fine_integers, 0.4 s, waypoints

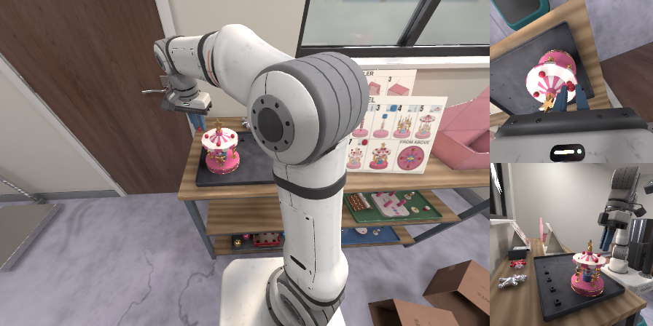R 507 287 204, 18 -5 -98, 30 96 0, 15. Base. Camera 5 147 518, 71 -3 -71, -4 -100 0
50733,28717,20405,4415,29238,-394,1479,0,0,0

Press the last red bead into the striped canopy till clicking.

57682,23474,18646,6550,28806,-586,0,6,3,0
